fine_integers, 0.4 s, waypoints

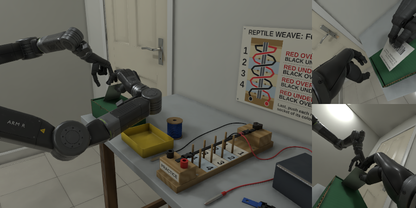R 598 -16 158, -8 91 -41, -9 41 91, 15, tips 14 32 125, 24 62 125, 6 62 125, -10 40 66, -21 39 60. L 592 112 135, 2 0 -100, -100 -7 -2, 31, tips 15 -24 124, 23 -70 125, 7 -69 125, -10 -40 66, -21 -39 60. Base. Camera 232 -965 440, 47 81 -34, 86 -50 -1
59765,-1645,15811,1938,-26177,-16918,1534,1439,3157,12460,2407,6199,12535,649,6182,12533,-979,4042,6612,-2134,3861,5965,59161,11182,13533,-22825,21376,-320,3053,1527,-2400,12425,2343,-6960,12527,657,-6946,12517,-978,-4025,6622,-2135,-3891,5983,0,0,0

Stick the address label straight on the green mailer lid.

59970,-3479,12664,1976,-27163,-15310,1599,1536,3133,12460,2405,6206,12534,648,6217,12506,-994,4053,6550,-2086,3866,5896,59561,6151,11666,-22932,21279,-310,3081,1511,-2393,12424,2376,-6979,12515,680,-6920,12532,-983,-3991,6604,-2115,-3888,5993,-1,1,1
